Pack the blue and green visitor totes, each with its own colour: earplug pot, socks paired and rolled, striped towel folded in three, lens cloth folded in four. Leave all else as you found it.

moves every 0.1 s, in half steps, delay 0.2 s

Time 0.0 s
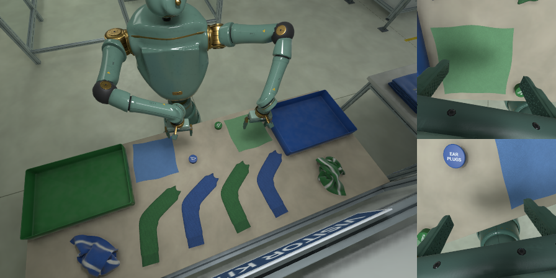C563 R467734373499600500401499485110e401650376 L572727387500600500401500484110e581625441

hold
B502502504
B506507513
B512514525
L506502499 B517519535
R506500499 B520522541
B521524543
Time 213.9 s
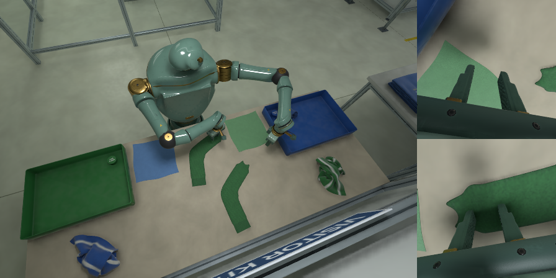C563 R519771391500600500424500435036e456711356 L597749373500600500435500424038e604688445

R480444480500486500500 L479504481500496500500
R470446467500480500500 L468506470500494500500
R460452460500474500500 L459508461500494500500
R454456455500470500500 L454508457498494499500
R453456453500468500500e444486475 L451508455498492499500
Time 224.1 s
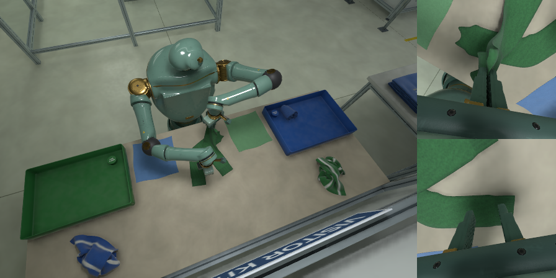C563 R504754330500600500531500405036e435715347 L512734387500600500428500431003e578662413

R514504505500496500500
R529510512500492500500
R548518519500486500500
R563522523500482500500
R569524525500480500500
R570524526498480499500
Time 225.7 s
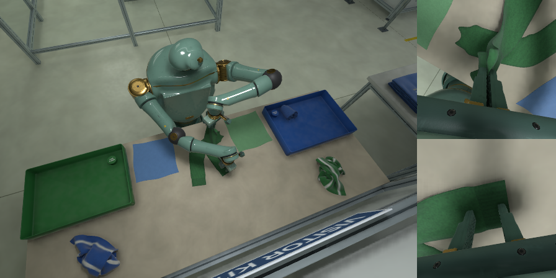C563 R533771340500600500556500417036e465719365 L512734387500600500428500431003e578662413

hold
hold
hold
R497504500500500500495
hold
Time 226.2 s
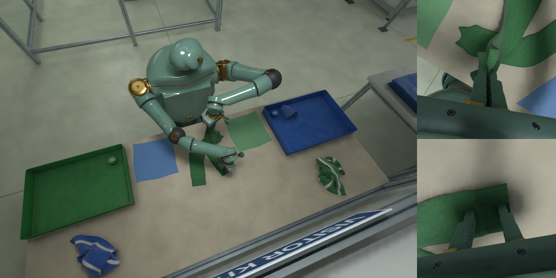C563 R533773340500600500556500417036e465719365 L512734387500600500428500431003e578662413

R499504502502500501497
hold
hold
hold
R497504500500502500495
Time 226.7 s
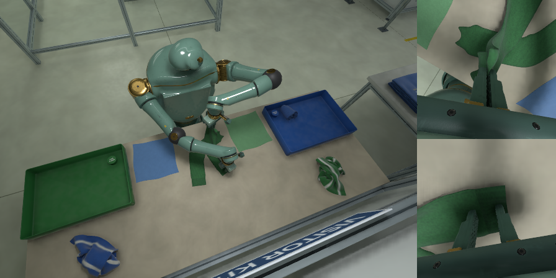C563 R533773340500600500556500417029e465719365 L512734387500600500428500431003e578662413

hold
hold
hold
R499504502502500501495
hold
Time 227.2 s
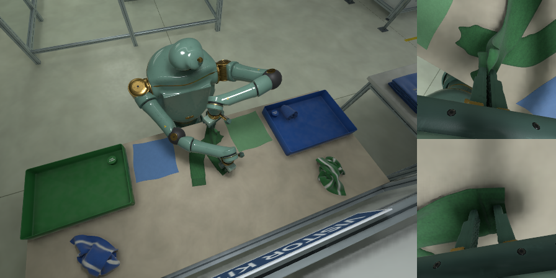C563 R533773340500600499556499417024e465720365 L512734387500600500428500431003e578662413

R499504502500500500497
hold
R497504500500500500495
hold
hold
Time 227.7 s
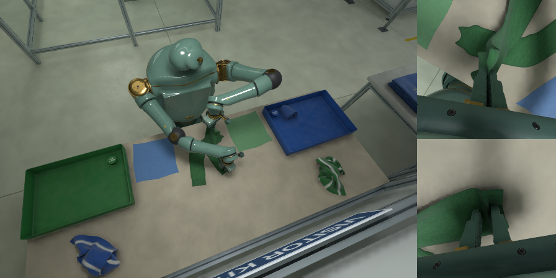C563 R533773340500600499556499417011e465720365 L512734387500600500428500431003e578662413

hold
R500504500502500501497
R500504500502500501497
R499504502500500500497
R497504500500500500500
hold
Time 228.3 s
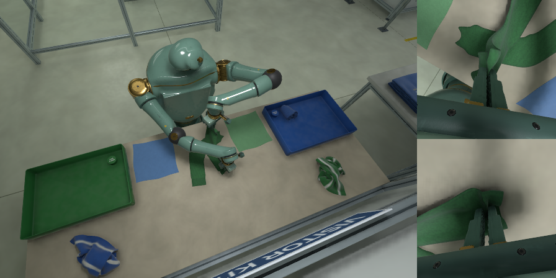C563 R533773340500600500556500417004e465719365 L512734387500600500428500431003e578662413

hold
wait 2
R497496500
R494488498500502500500 L499500502
R492474494500504500500 L498502503
R490462493500506500500 L499502504
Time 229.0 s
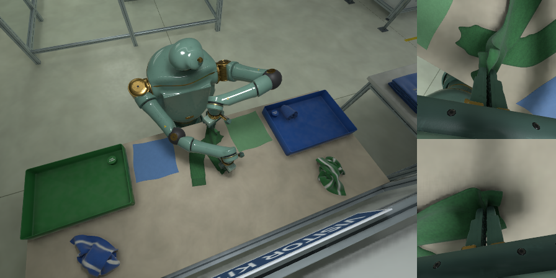C563 R533773340500600500556500417004e465720365 L512734387500600500428500431003e578662413

R488454493500506500500 L499504504
R485452491500506500500 L499504504
R479450489500508500500 L495502504
R470452487502510501500 L494502505500502500500
R458456486502512501500 L492500504
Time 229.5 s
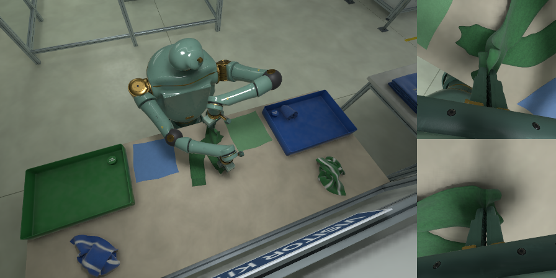C563 R530762338501600500551499414004e462717361 L512735388500600500428500431003e578662413

R448458483500514500500 L490500503500502500500
R441460482500514500500 L489500501500502500500
R438460482502514501500 L487500500500504500500
R438460482500516503500 L489500501500504500500
R438460482500516503500 L489498501500504500500
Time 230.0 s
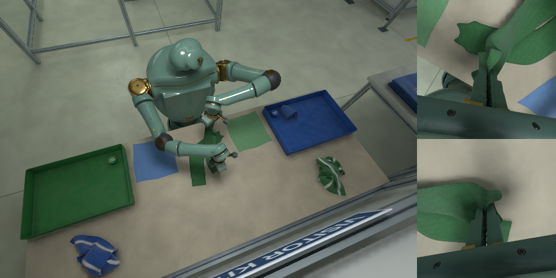C563 R517751333501600500541499409004e451714353 L510735388500600500427500432003e577662412

R436458481502516501500 L488498503
R436460481502514501500 L486500502500502500500
R438462482502514501500 L489500501500504500500
R438466482502516501500e444476485 L489502501
R437476487502516501500e443486489 L489508501
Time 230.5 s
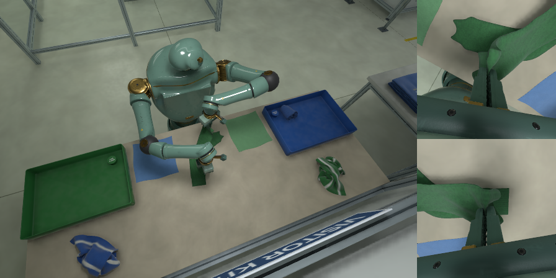C563 R501741328500600499529499404004e435707345 L507735388500600500425500434003e574662410

R436490491500514500500 L489514501500502500500
R437508497500512500500 L489522501
R442524501502510501500 L488528503
R450532502502508501500 L490534503
R460538502502506501500 L493536502
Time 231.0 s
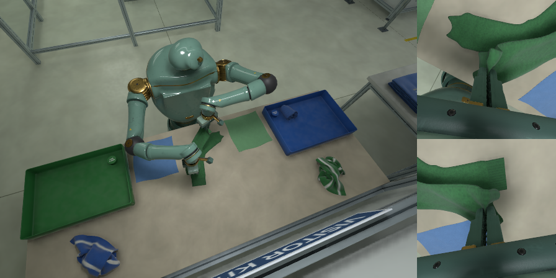C563 R485738326501600499517499401004e419704342 L504739389500600500424500435003e572663407

R475542503500504500500 L496540502
R489544501 L499544502
R499542502 L502542501
R502538501e502536507 L502538501498500499500e500532487
R502528501 L502530501
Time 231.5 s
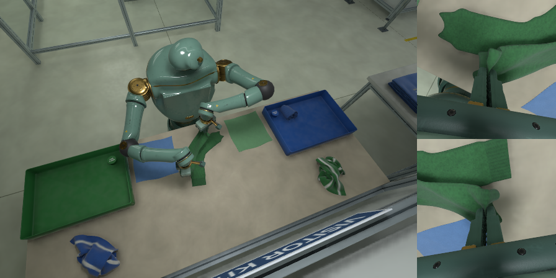C563 R478749326500600500513500401004e410711343 L502749389500600500424500435003e570669402

R499520502 L502520501
R499508502 L500508503
hold
R500498500500502500500
hold
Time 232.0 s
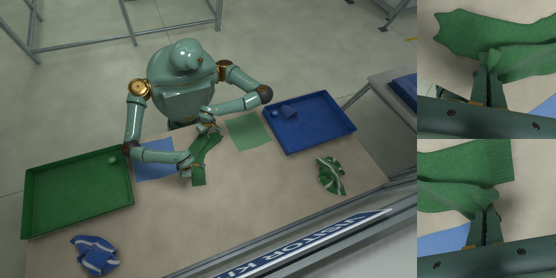C563 R478755326500600500513500401004e410717345 L503755389500600499424500435003e570674400

hold
hold
R503502502 L504502501504500495500
R507508500 L507508500509500492500
R513514500 L513514500513500487500
R517516501 L519518502515500484500
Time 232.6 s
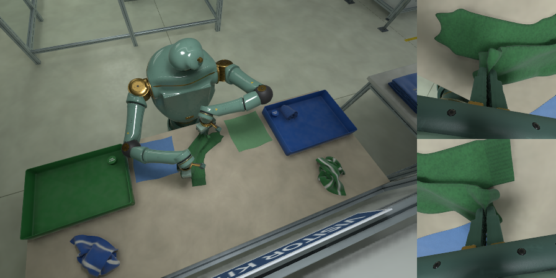C563 R479755326500600500513500401004e411717345 L503755389502600501424502435003e570674400

R519518502 L522518501516500479500
R520520500 L522518501517500478500
R520520500 L522518501517502478500
R520518500 L523518503517502481500
R522518501 L523518503516500482500
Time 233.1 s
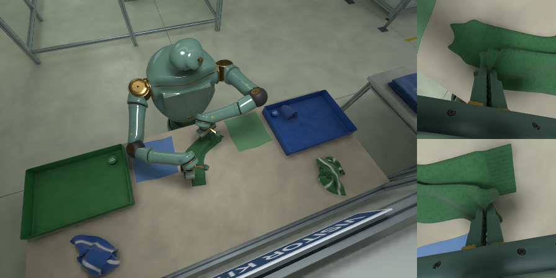C563 R483760326500600500513500401004e415720345 L508760389518597515426524437003e563674396

R522516501 L523516503512500484500
R522516501 L523516503511500486500
R520514500 L523516503510500487500
R519514502 L519514502507500490500
R516514502 L514514501506500492500
